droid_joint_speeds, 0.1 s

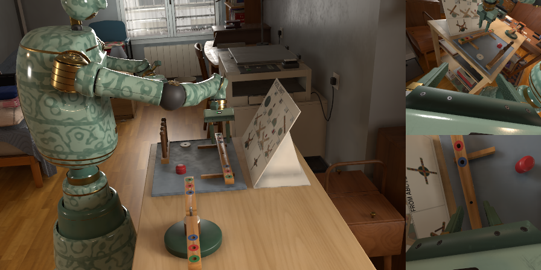R joints 79 7 -86 63 107 -123 13, 542 -96 867, -3 -31 -95, -100 7 0, 46. L joints -41 65 29 122 138 -53 126, 355 307 946, 41 -78 -47, -85 -51 11, 110. Torso joints 324. Base. Camera 320 -1533 1486, 10 92 -38, 99 -13 -6

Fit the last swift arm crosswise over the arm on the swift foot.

[-0.03, -0.25, 0.02, -0.36, -0.12, 0.09, -0.15, 0.59, 0.00, 0.00, 0.00, 0.01, -0.01, 0.01, 0.01, 0.00, 0.000, 0.000, 0.000, 0.00]
